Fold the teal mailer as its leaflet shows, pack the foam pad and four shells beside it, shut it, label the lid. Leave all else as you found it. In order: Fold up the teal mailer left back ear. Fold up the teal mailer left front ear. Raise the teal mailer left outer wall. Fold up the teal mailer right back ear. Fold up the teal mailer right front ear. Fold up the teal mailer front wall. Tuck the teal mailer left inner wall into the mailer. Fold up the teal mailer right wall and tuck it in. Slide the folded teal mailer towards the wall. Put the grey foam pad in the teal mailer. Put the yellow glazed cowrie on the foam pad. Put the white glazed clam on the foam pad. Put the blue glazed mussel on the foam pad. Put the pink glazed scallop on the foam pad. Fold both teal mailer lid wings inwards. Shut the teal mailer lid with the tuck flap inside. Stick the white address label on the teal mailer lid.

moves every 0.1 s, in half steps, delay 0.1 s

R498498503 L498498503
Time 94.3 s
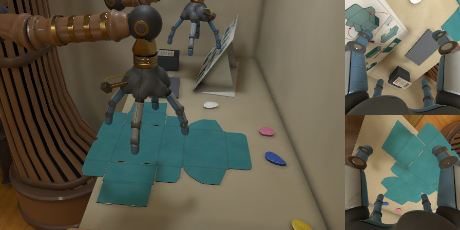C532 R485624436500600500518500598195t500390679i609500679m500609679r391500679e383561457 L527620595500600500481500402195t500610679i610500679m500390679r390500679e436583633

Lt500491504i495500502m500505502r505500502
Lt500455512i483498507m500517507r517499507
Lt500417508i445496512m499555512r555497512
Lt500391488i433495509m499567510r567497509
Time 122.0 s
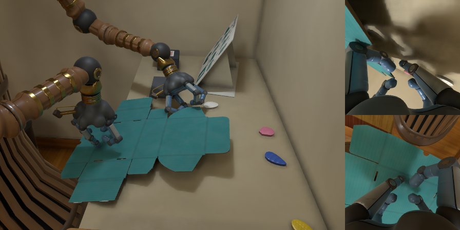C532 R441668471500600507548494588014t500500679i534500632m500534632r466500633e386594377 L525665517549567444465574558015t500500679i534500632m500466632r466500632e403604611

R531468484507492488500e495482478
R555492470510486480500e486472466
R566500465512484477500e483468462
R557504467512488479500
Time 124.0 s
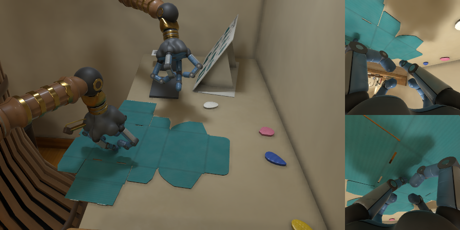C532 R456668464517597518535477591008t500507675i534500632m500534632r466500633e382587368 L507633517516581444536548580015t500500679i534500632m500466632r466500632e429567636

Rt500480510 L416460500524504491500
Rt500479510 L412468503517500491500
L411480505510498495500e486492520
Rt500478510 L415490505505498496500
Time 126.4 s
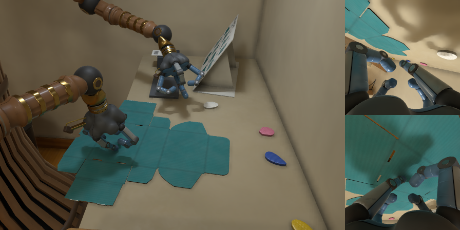C532 R456667464517597519535476591012t500502677i534500632m500534632r466500633e382587369 L517649528535561429504574567015t500500679i534500632m500466632r466500632e405588634

hold
L499498497
Rt500471512
hold
hold
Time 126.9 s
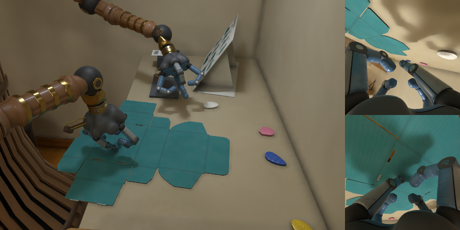C532 R456667465517597519535476591013t500502677i534500632m500534632r466500633e382587369 L517649528535561429504574567015t500500679i534500632m500466632r466500632e406588634

R491492488 L475510503511506509500
R482470475496504502500 L448522508520514517500
R459476447498510503500t500477508 L440524510524516519500e531460521
R437488422499516506500t500486504 L437524511524516519500e536458517
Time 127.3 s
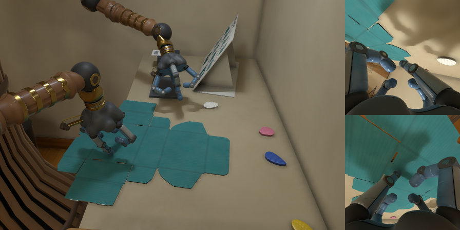C532 R453663461517597517537478590037t500478688i534500632m500534632r466500633e381586366 L510653530526570434503568573015t500500679i534500632m500466632r466500632e408585636

R424494410500518507500t500505499e406452455 L437522511523518521500
R422496409500518507500t500519494e404448458 L439524512524518522500
R425496411499518509500t500522492e406442462 L445526509522514518500
R429496413499516509500t500519492e416434465 L457528509517512515500
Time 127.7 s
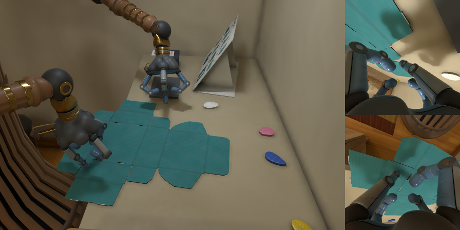C532 R437662441514598515550479584030t500484686i534500632m500534632r466500633e360575356 L496658532508583445504555584015t500500679i534500632m500466632r466500632e415577639

R434502420499516506500t500511495e452414455 L473530507510508511500
R445512432499514506500e501400444 L486530503
R469532458e545426457 L493530500
R494548487501502503500t500501499e571462475 L495528501
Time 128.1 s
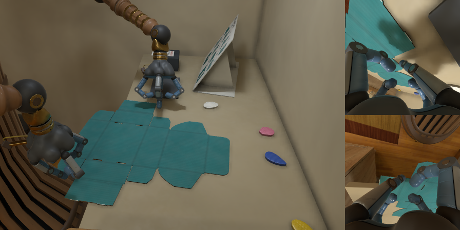C532 R425663425512598513559483578016t500499679i534500632m500534632r466500633e349557347 L491665534500587450504550586015t500500679i534500632m500466632r466500632e418575638

R513534498e578476484 L486516503
R524510496e560482490 L475504506
R525498494500494500500 L472500508501496498500
R524496491500490500500 L475500511501490498500t500502501
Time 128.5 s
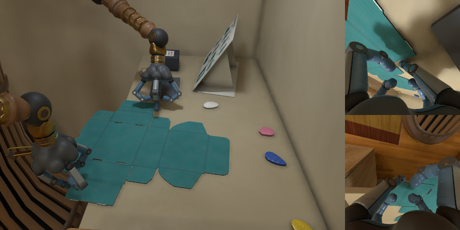C532 R428670424511598514560483578015t500500679i534500632m500534632r466500633e362550343 L488668534501587450504550587013t500498678i534500632m500466632r466500632e416577638

R523498488500490500500 L478500510500488500500
R524500491500490500500 L479500511499490502500t500503501
R520500494500490500500 L483500509499492502500
R513498494498494499500 L487500506500494500500
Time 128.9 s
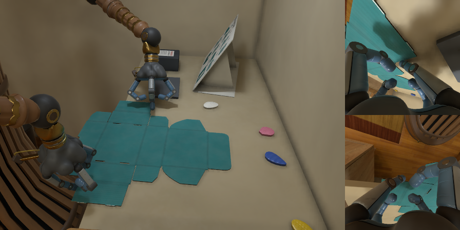C532 R433669421509598515553483583015t500499679i534500632m500534632r466500633e370547341 L483668536505587450497550587014t500499678i534500632m500466632r466500632e409579642

R507498497
R500498500501498498500 Lt500502501
hold
R499498502500500500500 Lt500501501
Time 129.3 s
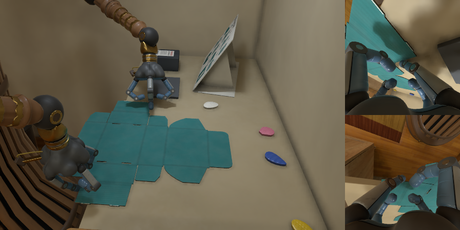C532 R435669420510598515551482584015t500500679i534500632m500534632r466500633e373545341 L482668537506587450495550587014t500500678i534500632m500466632r466500632e407579643

hold
hold
Lt500502502
R497500501 Lt500503502
R497502501
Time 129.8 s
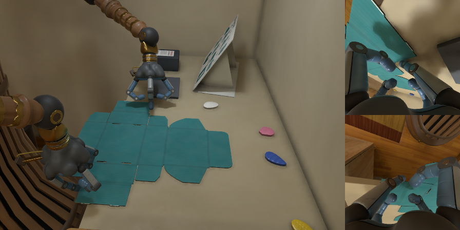C532 R435669421509598515551483584015t500500679i534500632m500534632r466500633e373545341 L482668537506587450495550587014t500499678i534500632m500466632r466500632e407579643

hold
Lt500504502
hold
hold
R492472505 L527488498497502498500t500504502
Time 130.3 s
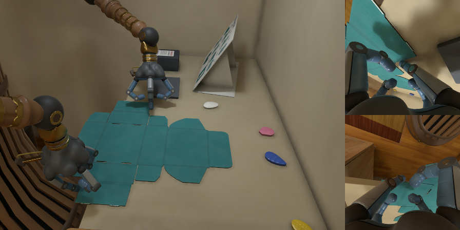C532 R435670421510598515551483584015t500500679i534500632m500534632r466500633e373546341 L482668537506587450496550587014t500499678i534500632m500466632r466500632e407579643

R489448514 L559476491492504493500t500505502
R497460547496498502500 L584480481487510487500t500501500
R508486584495498504500 L599494476482514484500t500498499
R515498607494496506500 L607500474478516482500
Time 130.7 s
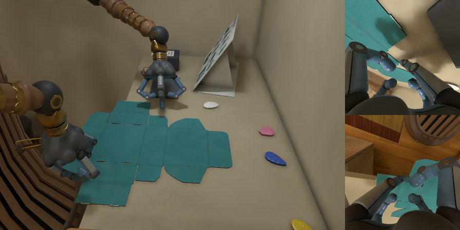C532 R434662428509599513551484585015t500500679i534500632m500534632r466500633e374544341 L497664533508582444504556583018t500503680i534500632m500466632r466500632e413579639

R516500613494496506500 L607502474476514481500t500498499e550518437
R515500614494496506500 L605510477483510485500e560510428
R513500613494496506500 L595518482492504490500e563504423
R514500612494496506500 L556514489496500495500
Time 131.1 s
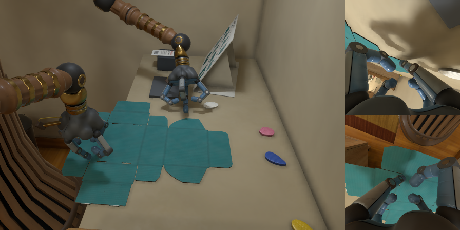C532 R438663452504599510549490587015t500500679i534500632m500534632r466500633e394560351 L521666527509573432518566573015t500500679i534500632m500466632r466500632e425582625

R512502603495496504500 L517504499
R505508566
R500518523 L496496502
R499522502
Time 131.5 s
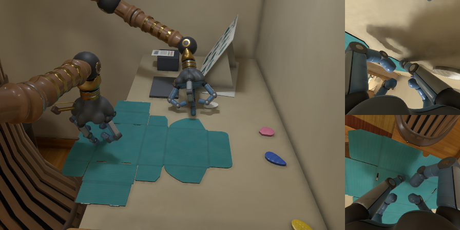C532 R440664469500600506547494588015t500500679i534500632m500534632r466500633e410573367 L525667527510572431518567572015t500500679i534500632m500466632r466500632e430582619

R499522497 L498498499501500498500
R501512498
hold
R500502500
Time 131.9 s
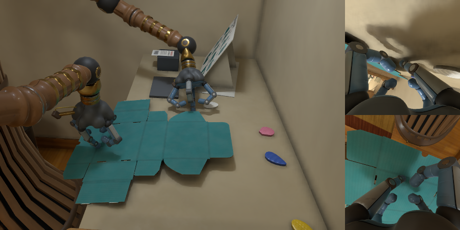C532 R440668469501600507547494588014t500501678i534500632m500534632r466500633e409575368 L525667527510572431519566573015t500500679i534500632m500466632r466500632e429582619

R498502499500500500500t500499501
L498498496
L499498478
L500498458
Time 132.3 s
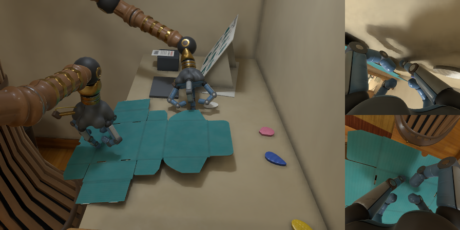C532 R441668469500600507547494588014t500501678i534500632m500534632r466500633e409575368 L525667526511572431519566573015t500500679i534500632m500466632r466500632e429582619

Rt500498501 L502498447
R500496500 L499498451e523496474
R500474500 L497498470
R504454498501500498500t500498502 L498498492
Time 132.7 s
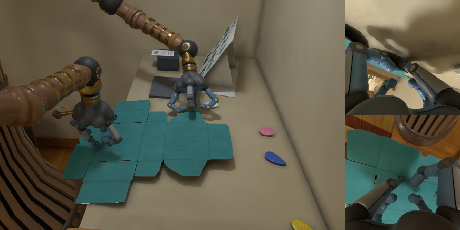C532 R441667469500600507547494588015t500500679i534500632m500534632r466500633e409575368 L526667515510572432519566573015t500500679i534500632m500466632r466500632e433582614

R527464486506494490500t500499500
R554490472510488480500t500501499
R566502465512486477500t500501499 Lt500499500
R563506466512486479500
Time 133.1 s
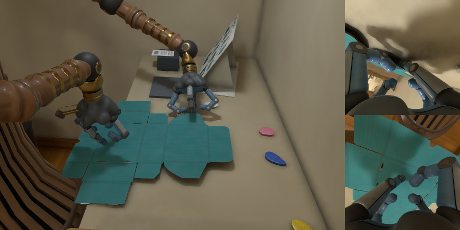C532 R449661465510599512541485590015t500500679i534500632m500534632r466500633e408569363 L526667515510572431519566573015t500501679i534500632m500466632r466500632e433582614

R538516479508492486500
R511528493 Lt500500499
R500532500 Lt500501500
R499530502 L497494501
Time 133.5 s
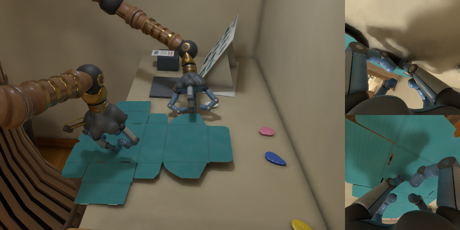C532 R457666461516597517535478591015t500500678i534500632m500534632r466500633e404566359 L526667515510572432519566573015t500500679i534500632m500466632r466500632e433582614

R496520502 L495480497496494500500t500499500
L492462493491486499500t500498499
L484440495486474496500
Rt500491505 L474422496484468492500t500497498e436514560
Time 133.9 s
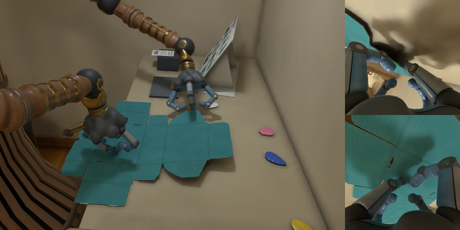C532 R457668461517597518535477591007t500507674i534500632m500534632r466500633e403567359 L525661514516569430514569571016t500501680i534500632m500466632r466500632e431583616

Rt500490506 L466418498491480488500
Rt500489507 L462420501503498488500
Rt500486508 L462430501513524489500
L462436501527544490500t500496498e560422529
